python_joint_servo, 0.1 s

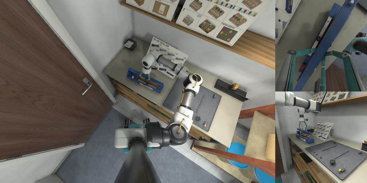R joints 83 35 -85 86 -99 89 81, 567 -103 142, 4 -1 -100, -87 50 -4, 20, tips 0 -24 198, 4 12 195, -3 12 194. Torso joints 401. Base. Camera 47 -9 1100, 36 -1 -93, -3 -100 0
arm.servo_j([1.443, 0.605, -1.490, 1.507, -1.732, 1.548, 1.419])
arm.gripper.move(0.020)
arm.move_thumb(0.000, -0.024, 0.198)
arm.move_index(0.004, 0.012, 0.195)
arm.move_middle(-0.003, 0.012, 0.194)
torso.move(0.401)
base.move(0.000, 0.000, 0.000)

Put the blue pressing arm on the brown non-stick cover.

arm.servo_j([1.441, 0.604, -1.495, 1.508, -1.737, 1.550, 1.422])
arm.gripper.move(0.038)
arm.move_thumb(0.000, 0.017, 0.181)
arm.move_index(-0.026, -0.015, 0.175)
arm.move_middle(0.025, -0.015, 0.175)
